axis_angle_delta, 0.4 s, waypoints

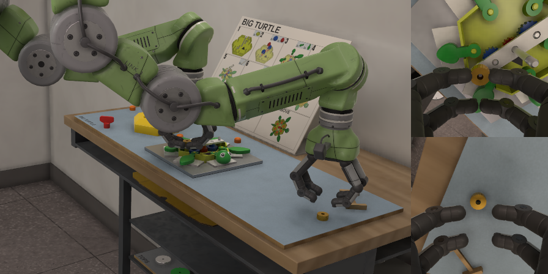R 500 -362 36, 0 0 -100, -49 87 0, 27, tips 18 -21 130, 18 21 131, -18 22 131, -18 -21 131. L 420 -9 41, 0 0 -100, 79 -62 0, 15, tips 19 16 130, 18 -15 130, -18 -8 127, -18 8 127. Base. Camera -344 -1142 522, 55 77 -31, 82 -57 5

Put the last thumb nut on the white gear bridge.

right position: 0.0 0.0 0.0; thumb: 0.0 0.0 0.0; index: 0.0 0.0 0.0; middle: 0.0 0.0 0.0; ring: 0.0 0.1 0.0
left position: -0.7 1.4 0.1; rotation: 0.00 0.00 -1.00 55.1; gripper: 0.0; thumb: 0.0 -0.9 -0.4; index: 0.0 1.3 -0.6; middle: 0.0 0.6 -0.2; ring: 0.0 -0.6 -0.2
base: 0.0 0.0 0.0
